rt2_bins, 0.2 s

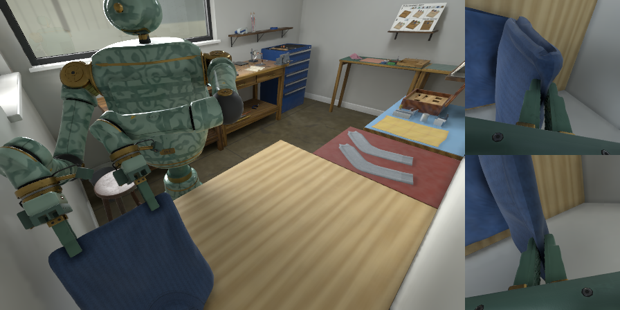R 582 -140 301, 51 34 -79, 67 42 61, 7. L 492 6 301, 52 33 -79, 67 42 62, 7. Base. Camera 890 161 692, -82 11 -56, 17 98 -5

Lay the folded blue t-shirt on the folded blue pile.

0 121 124 122 128 128 128 242 121 124 121 128 128 128 242 128 128 128
